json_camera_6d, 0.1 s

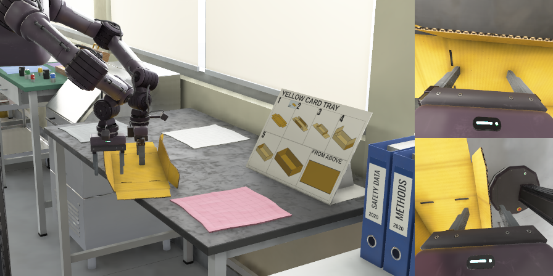R -319 106 2100, -1 96 28, -99 4 -16, 70. L -239 67 2321, -1 96 28, 17 27 -95, 110. Base. Camera 1523, 0 -96 -28
{"right": {"position": [-0.319, 0.106, 2.100], "rotation": [0.160, 0.273, -0.949, -0.987, 0.035, -0.157], "gripper": 0.070}, "left": {"position": [-0.239, 0.067, 2.321], "rotation": [0.986, -0.042, 0.162, 0.167, 0.274, -0.947], "gripper": 0.110}, "base": [0.000, 0.000, 0.000]}

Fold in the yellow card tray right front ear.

{"right": {"position": [-0.318, 0.107, 2.100], "rotation": [0.161, 0.273, -0.948, -0.987, 0.034, -0.157], "gripper": 0.070}, "left": {"position": [-0.241, 0.077, 2.324], "rotation": [0.987, -0.036, 0.156, 0.160, 0.274, -0.948], "gripper": 0.110}, "base": [0.000, 0.000, 0.000]}
